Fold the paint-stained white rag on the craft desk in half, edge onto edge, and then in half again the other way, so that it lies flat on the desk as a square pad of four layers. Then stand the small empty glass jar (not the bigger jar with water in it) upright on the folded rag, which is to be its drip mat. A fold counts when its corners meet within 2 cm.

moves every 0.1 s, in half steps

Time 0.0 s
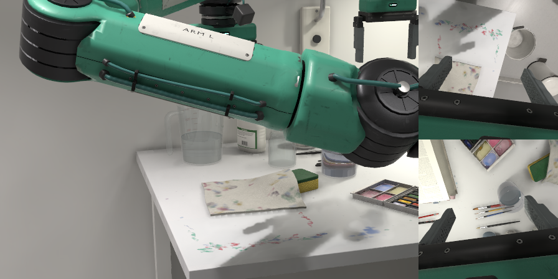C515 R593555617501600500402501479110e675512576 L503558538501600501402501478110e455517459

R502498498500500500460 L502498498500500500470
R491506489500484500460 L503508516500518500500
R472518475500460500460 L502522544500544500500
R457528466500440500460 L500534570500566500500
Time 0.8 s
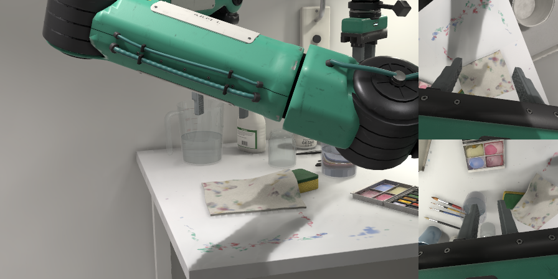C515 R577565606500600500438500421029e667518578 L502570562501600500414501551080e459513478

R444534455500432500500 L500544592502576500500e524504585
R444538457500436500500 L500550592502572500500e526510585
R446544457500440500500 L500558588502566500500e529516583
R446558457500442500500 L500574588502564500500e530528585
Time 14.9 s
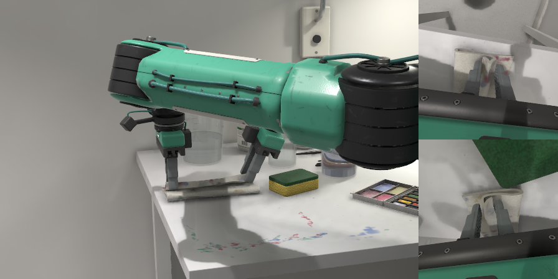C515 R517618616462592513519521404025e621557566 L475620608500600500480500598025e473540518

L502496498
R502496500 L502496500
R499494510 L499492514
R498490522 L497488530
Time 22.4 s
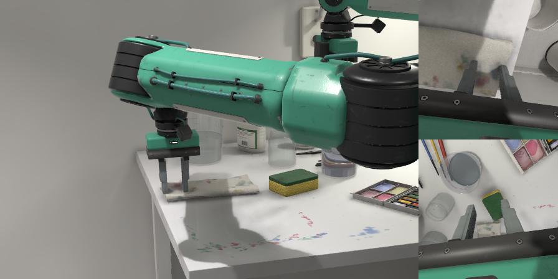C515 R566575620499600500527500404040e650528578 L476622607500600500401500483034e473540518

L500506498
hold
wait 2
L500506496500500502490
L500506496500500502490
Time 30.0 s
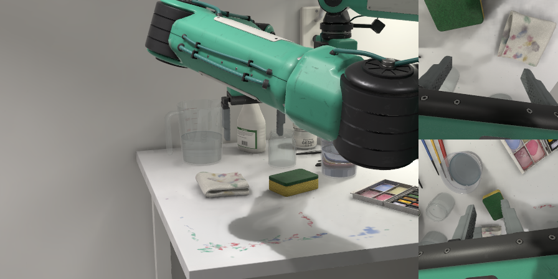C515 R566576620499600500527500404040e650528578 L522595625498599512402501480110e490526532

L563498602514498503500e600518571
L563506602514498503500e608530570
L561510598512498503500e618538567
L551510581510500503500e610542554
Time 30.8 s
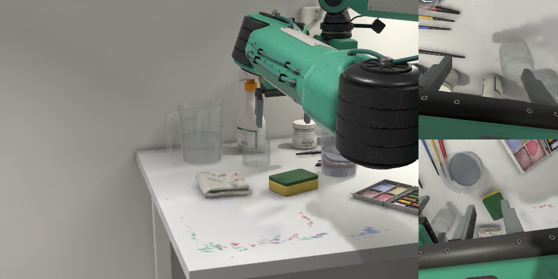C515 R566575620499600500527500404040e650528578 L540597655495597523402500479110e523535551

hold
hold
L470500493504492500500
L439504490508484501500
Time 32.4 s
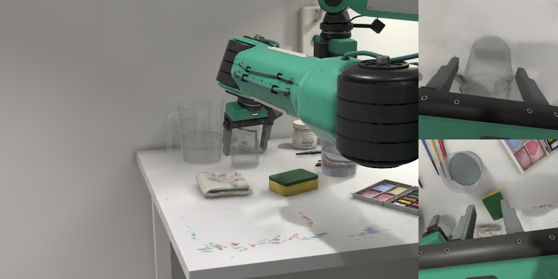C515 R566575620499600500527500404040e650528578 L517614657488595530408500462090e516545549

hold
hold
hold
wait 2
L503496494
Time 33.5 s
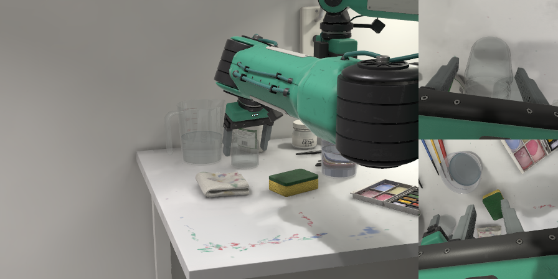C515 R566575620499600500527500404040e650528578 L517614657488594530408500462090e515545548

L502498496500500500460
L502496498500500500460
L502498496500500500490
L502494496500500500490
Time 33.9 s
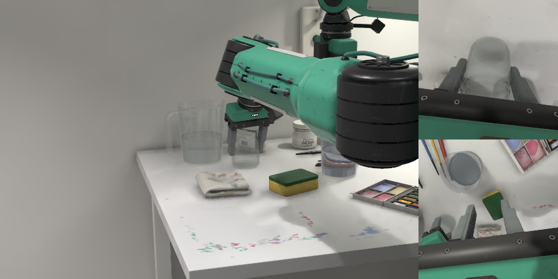C515 R566575620499600500527500404040e650528578 L517614657488595530408500462067e516545549

L501474490500500500490
L496450482
L487434461
L480436436e423442459
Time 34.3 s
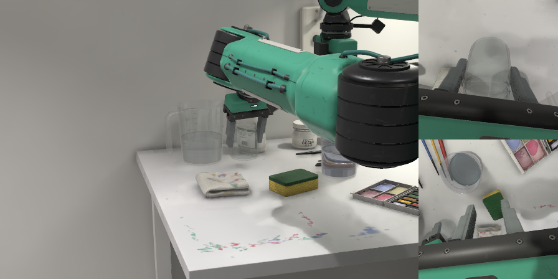C515 R566576620499600500527500404040e650528578 L516607654488595530408500462067e509538545

L470448411e405438439
L464462392500500500500e398444425
L459478380
L459492376
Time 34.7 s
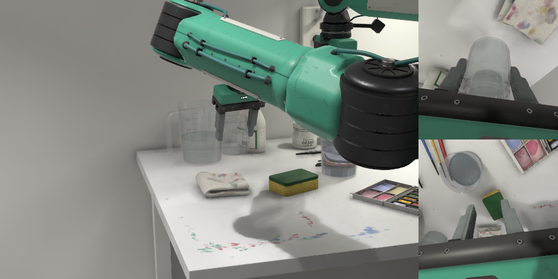C515 R566575620499600500527500404040e650528578 L509599633488594531408501462067e487526530

L464504390
L472510411e447492439
L483522440e469500463
L491534463
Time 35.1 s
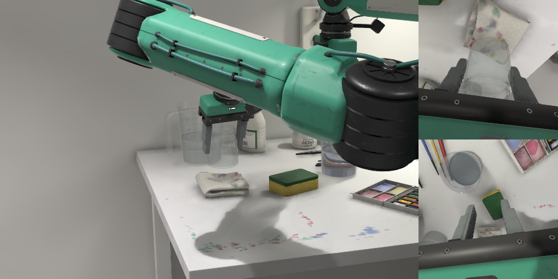C515 R566575620499600500527500404040e650528578 L502602615488594531408501462067e474524515

L496538482500500502500
L499534492
L502524496
L502514498
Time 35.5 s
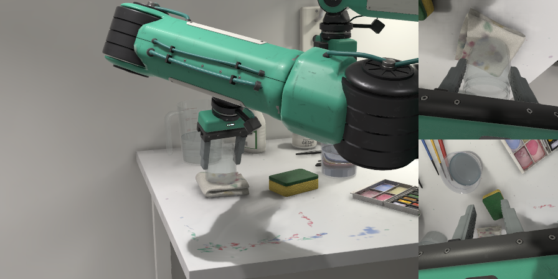C515 R566576620499600500527500404040e650528578 L502609613488594530408500462067e473527515

L502506498
hold
hold
hold
L502498498500498500528
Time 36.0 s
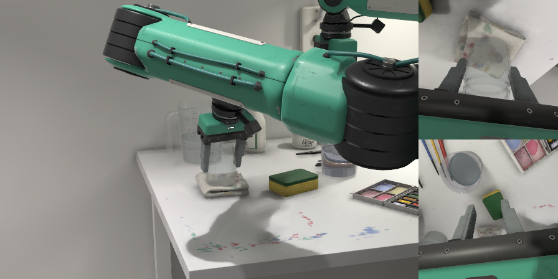C515 R566575620499600500527500404040e650528578 L502610613488594531407500462067e473527515

hold
L502498498500500500500
hold
L502484496
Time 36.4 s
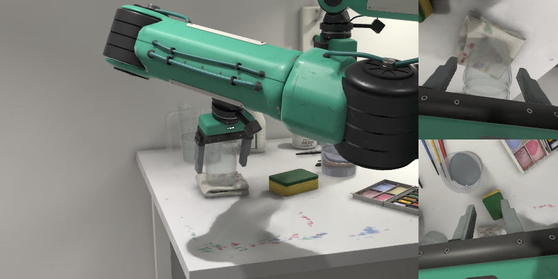C515 R566575620499600500527500404040e650528578 L502611612488594530408501462095e473528515

L505458494
L505434492e501472492
L505420490e501466490
L508416477e496464480
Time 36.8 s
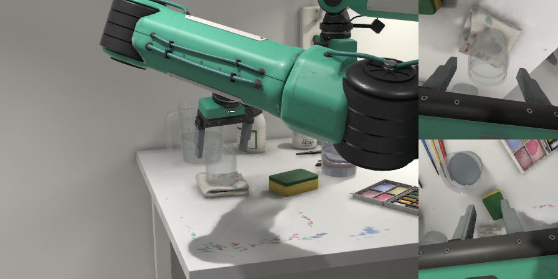C515 R566575620499600500527500404040e650528578 L502599611488594531408501462095e472522512

L514414459e489466469
L517420443e484470460
L520428438e484472458
L517452449
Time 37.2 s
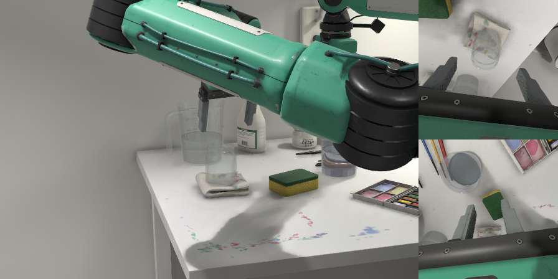C515 R566575620499600500527500404040e650528578 L505583601488594531408501461095e469515503

L510476475
hold
hold
hold
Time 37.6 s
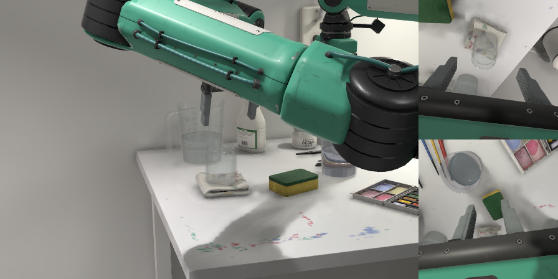C515 R566576620499600500527500404040e650528578 L506581598488594530408501461095e468514501

hold
hold
hold
hold
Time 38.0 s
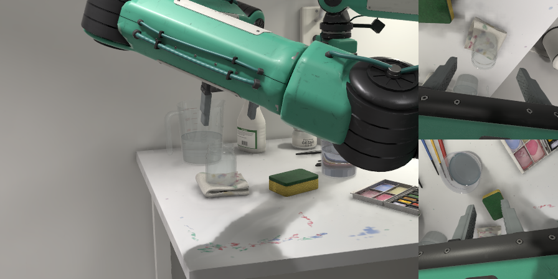C515 R566575620499600500527500404040e650528578 L506581598488594530408501461095e468514501

hold
hold
hold
hold
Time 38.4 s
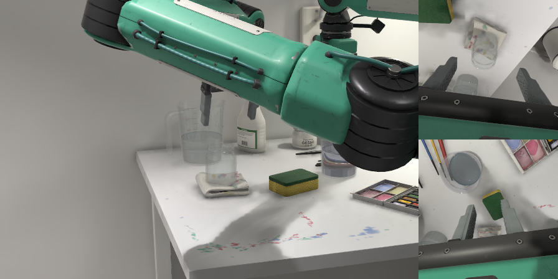C515 R566575620499600500527500404040e650528578 L506581598488594530408501461095e468514501

done
